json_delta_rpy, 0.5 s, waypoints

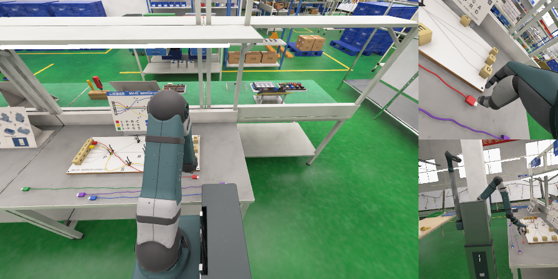R 22 -434 923, 0 0 -100, -12 -99 0, 13, tips 15 27 124, 15 67 125, 7 43 74. Base. Head -92 46. Camera -62 92 1709, -2 -70 -72, -100 3 0

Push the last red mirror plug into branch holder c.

{"arm": {"position": {"x": 1.5, "y": -0.7, "z": -87.0}, "rotation": {"roll": -0.1, "pitch": 0.0, "yaw": 0.5}, "grip": 0.19, "thumb": {"thumb_x": 0.0, "thumb_y": -3.9, "thumb_z": 0.0}, "index": {"index_x": 0.0, "index_y": 2.4, "index_z": 0.0}, "middle": {"middle_x": -0.1, "middle_y": 0.2, "middle_z": -0.1}}, "base": {"forward": 0.1, "left": 0.0, "turn_left": 0.0}, "head": {"pan": 0.1, "tilt": 0.0}}
